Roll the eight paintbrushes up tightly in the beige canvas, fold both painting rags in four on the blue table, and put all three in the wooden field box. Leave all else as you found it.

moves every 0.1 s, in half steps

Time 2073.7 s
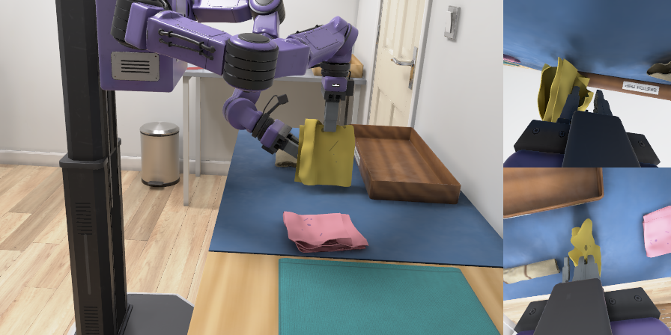C519 R549582563500600500496500400004e500532495 L542603574586545477526500597030e511516641

L503496503500500500496
L501498502500500500496
L498500501500500500496
L498500501500500500496
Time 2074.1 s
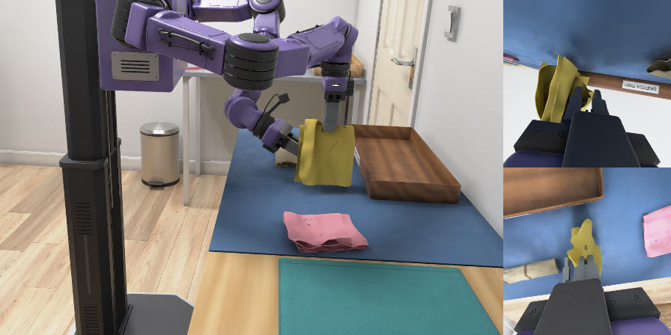C519 R549582563500600500496500400004e500532495 L542603575586545477526500597022e511516642

L498500501500500500496
L501500502500500500496
L501500502500500500496
L500500500500500500496
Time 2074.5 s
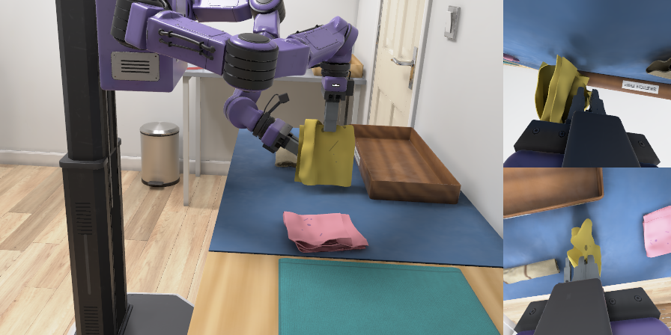C519 R549582563500600500496500400004e500532495 L542603575586545477526500597014e511516642

L500500500500500500496
L500500500500500500497
L500500500500500500497
hold
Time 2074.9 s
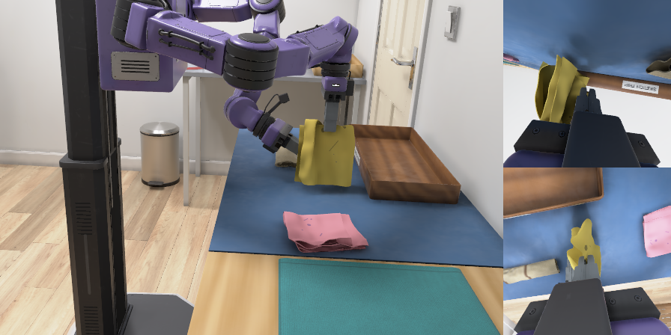C519 R549582563500600500496500400004e500532495 L542603575586545477526500597004e511516642

L498500501500500500505
L498500501500500500497
L498500501500500500497
L500500500500500500497
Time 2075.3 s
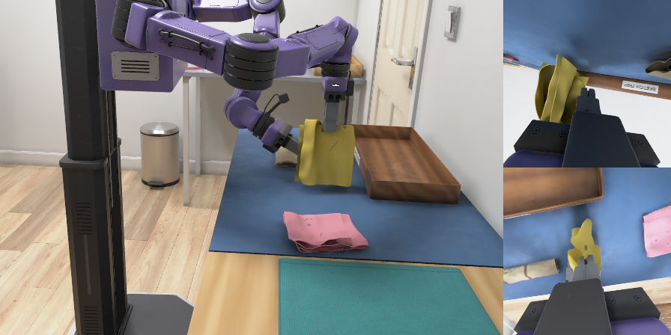C519 R549582563500600500496500400004e500532495 L542603575586545477526500597002e511516642

hold
hold
L500500500500500500505
hold
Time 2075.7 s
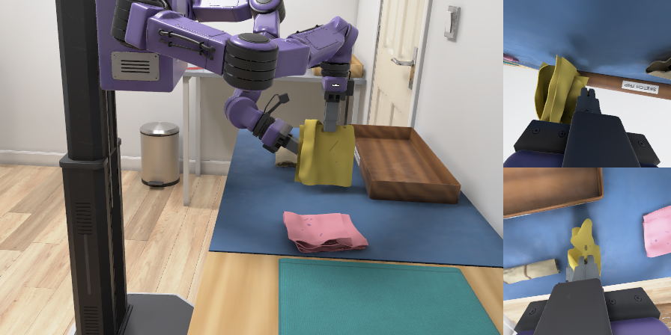C519 R549582563500600500496500400004e500532495 L542603575586545477525500597002e511516642

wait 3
L497500500
R498496501 L495502497
R498494501 L490506495500500503500
R500492500 L489508494
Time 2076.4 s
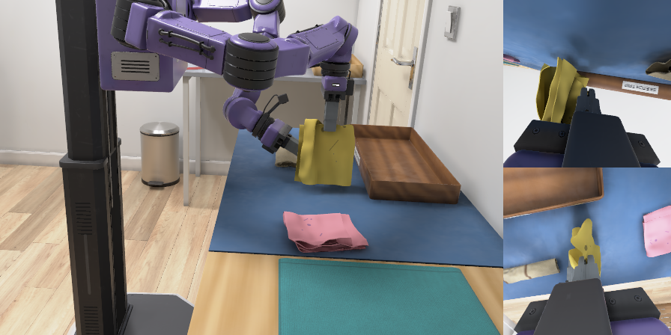C519 R549581563500600500496500400004e500532495 L542603575586545477525500597002e511516641

R500492500 L488510492
R500492500 L486512491501500502500
R500490500 L486512491501500502500
R500490500 L486512491500500503500
